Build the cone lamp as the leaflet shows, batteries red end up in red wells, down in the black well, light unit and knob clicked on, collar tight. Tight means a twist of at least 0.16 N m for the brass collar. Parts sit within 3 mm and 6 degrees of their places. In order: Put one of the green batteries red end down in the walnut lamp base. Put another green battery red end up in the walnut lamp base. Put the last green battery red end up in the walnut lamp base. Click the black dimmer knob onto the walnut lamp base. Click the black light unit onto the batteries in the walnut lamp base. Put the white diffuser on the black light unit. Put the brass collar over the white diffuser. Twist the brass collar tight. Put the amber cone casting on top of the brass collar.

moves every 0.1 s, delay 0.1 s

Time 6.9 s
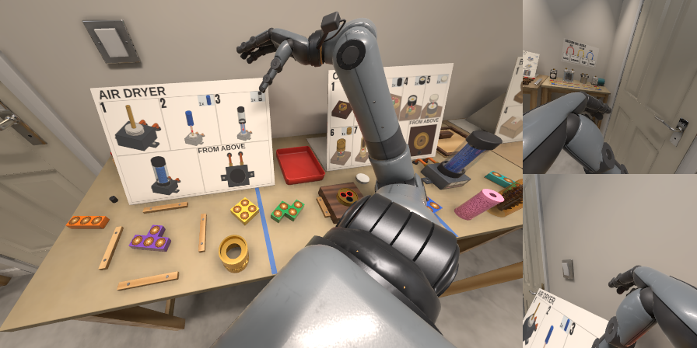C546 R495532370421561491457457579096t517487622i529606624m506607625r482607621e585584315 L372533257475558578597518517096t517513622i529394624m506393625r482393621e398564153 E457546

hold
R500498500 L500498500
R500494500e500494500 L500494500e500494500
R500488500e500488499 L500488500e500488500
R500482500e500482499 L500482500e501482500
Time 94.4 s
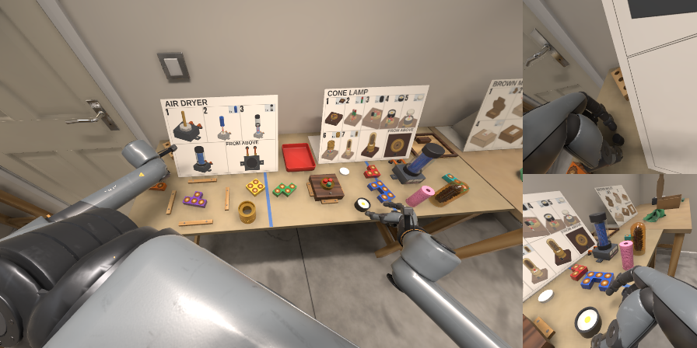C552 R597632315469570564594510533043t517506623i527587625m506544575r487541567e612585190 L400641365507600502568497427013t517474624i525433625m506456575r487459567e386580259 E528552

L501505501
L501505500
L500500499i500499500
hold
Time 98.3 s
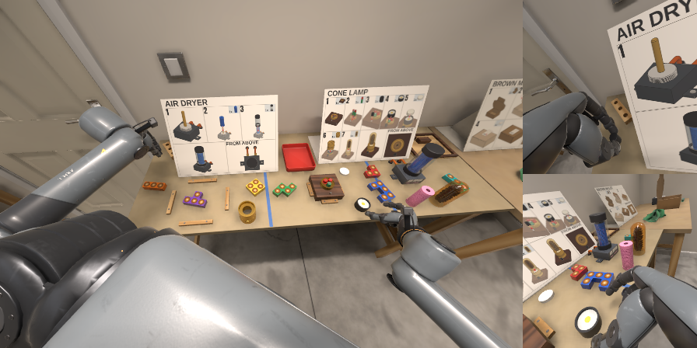C552 R597632315469570564594510533043t517506623i527587625m506544575r487541567e612585190 L410607363518598507547498412001t517466623i525441625m506455563r486457556e385576253 E528552

L543483505504517492500
L547489506503517492500
L549494506502516491500
L551498505502515491500
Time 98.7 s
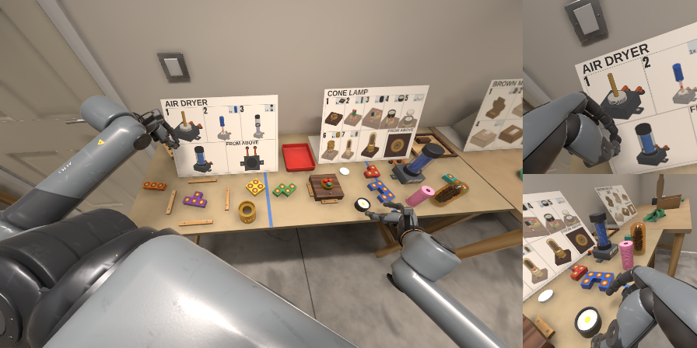C552 R597632315469570564594510533043t517506623i527587625m506544575r487541567e612585190 L430601365531595505524498403001t517466623i525441625m506455563r486457556e385578258 E528552

L551501505502515491500
L551504504501515492500e501502520
L551507502500514492500
L551508500500513492500
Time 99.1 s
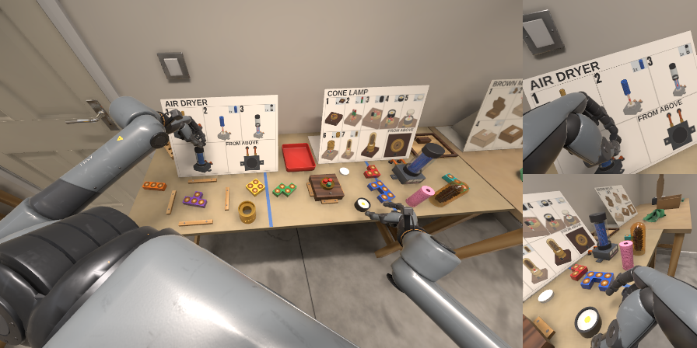C552 R597632315469570564594510533043t517506623i527587625m506544575r487541567e612585190 L453603366543590499502497400001t517466623i525441625m506455563r486457556e386580267 E528552

L551509498500513493500
L551510497500513494500
L551511495500513495500
L551511492499513496500
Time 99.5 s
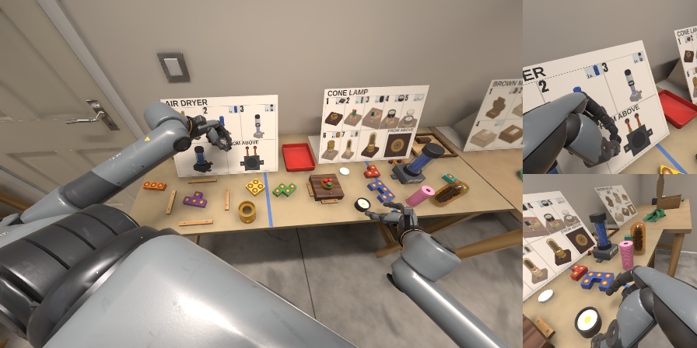C552 R597632315469570564594510533043t517506623i527587625m506544575r487541567e612585190 L475607365549586489482498402001t517466623i525441625m506455563r486457556e389582277 E528552

L551511490499512497500
L551511489500512498500
L550512487500513500500
L550512485500513501500
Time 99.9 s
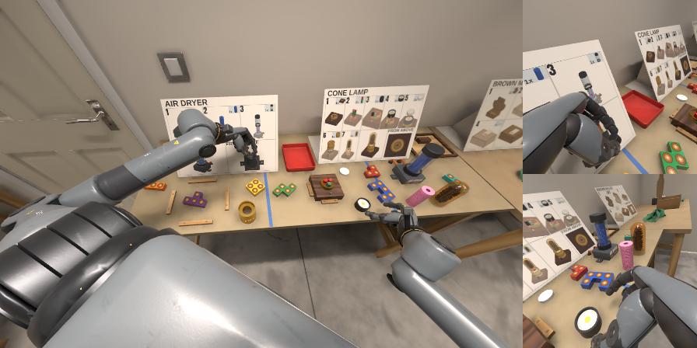C552 R597632315469570564594510533043t517506623i527587625m506544575r487541567e612585190 L497611359548585479464497407001t517466623i525441625m506455563r486457556e395584290 E528552

L550511484501513502500
L550510483502512504500
L550510482503512506500
L551510482504512506500
